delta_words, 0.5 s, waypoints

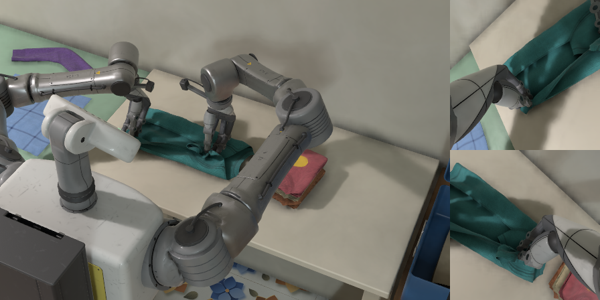R -8 1379 1442, -22 86 -47, 37 51 77, 0, tips 17 38 133, 25 52 135, 3 48 134, -11 51 131. L -220 1391 1506, -22 86 -47, -37 -52 -77, 0, tips 17 -45 136, 26 -57 136, 8 -57 136, -11 -51 131. Base. Camera 2219, 2 69 72, 100 -2 0

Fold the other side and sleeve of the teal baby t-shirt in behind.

R right 2 down 6 away 4 tipnear 1 tipleft 1t504533484i493480490m502493495r500501500 L down 2 away 2 tipnear 1 tipleft 1t506458478i494524489m498514493r500500500 B500500500
